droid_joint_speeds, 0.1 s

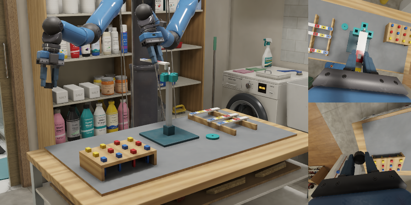R joints 38 57 50 0 -92 -51, 632 -642 282, 21 -16 -97, -20 96 -20, 33. L joints -46 47 78 -25 -110 -129, 570 -172 337, 43 13 -90, 28 -96 0, 23. Torso joints 824. Base. Camera 2213 -791 612, -91 33 -26, 35 94 0

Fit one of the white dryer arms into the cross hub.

[0.00, 0.02, -0.05, 0.00, 0.03, 0.00, 0.77, 0.00, 0.01, -0.03, 0.02, 0.01, -0.01, 0.87, 0.000, 0.000, 0.000, 0.00]
